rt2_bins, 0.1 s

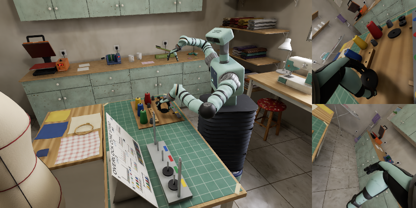R 400 -399 1141, 0 0 -100, 91 -42 0, 81, tips 13 -10 103, 18 89 104, 3 90 105. L 491 181 933, 1 0 -100, -96 29 -1, 50, tips 13 -7 105, 20 -69 105, 5 -69 105. Base. Camera 488 1316 1607, 5 -88 -48, -100 -3 -4

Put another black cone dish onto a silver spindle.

0 128 128 128 128 128 128 0 128 128 128 128 128 128 128 128 128 125 147 130 127 129 136 145 128 128 128 128 128 128 128 128 128 128 128 128
